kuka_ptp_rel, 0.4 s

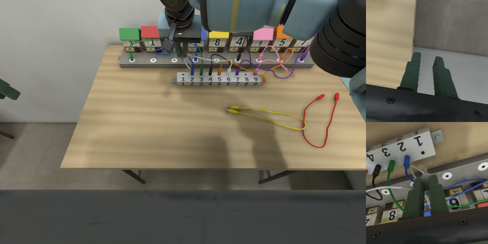R joints 132 2 -99 62 86 -79 65, 657 4 120, 29 -3 -96, 8 100 -1, 10. L joints 142 78 -93 119 98 -98 37, 435 391 183, 8 0 -100, 8 100 0, 20. Torso joints 302. Base. Head 0 60. Camera 212 0 445, 50 0 -87, 0 -100 0

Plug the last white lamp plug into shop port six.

R: PTP_REL {A1 0.04, A2 -2.43, A3 -3.52, A4 -0.39, A5 -12.85, A6 8.77, A7 4.32}
R: GRIP(0.0)
